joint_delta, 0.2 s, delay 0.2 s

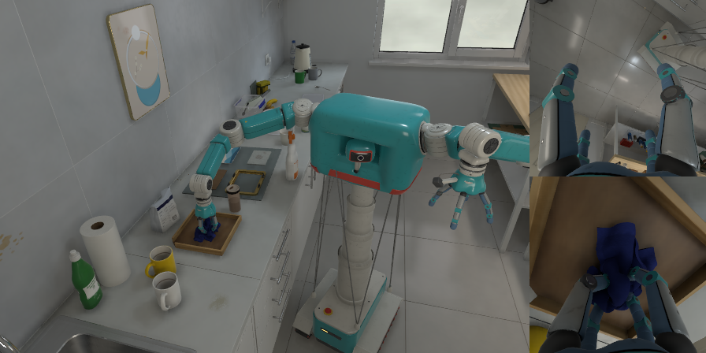R joints 62 59 -71 66 88 -74 -78, 538 -430 879, 0 0 -100, -12 99 0, 15, tips 0 -13 124, 20 0 124, 0 16 125, -18 0 124. L joints 81 88 -51 101 -72 110 -54, 399 418 1205, 0 0 -100, 0 -100 0, 126, tips 0 73 123, 73 0 123, 0 -73 123, -73 0 123. Torso joints 496. Base. Camera 1362 480 1852, -68 -51 -53, -57 82 -5

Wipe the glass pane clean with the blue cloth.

R561553514551531426516485t500525483i469500479m500465474r535500477 L497501499502499496500500 T503 B500500500
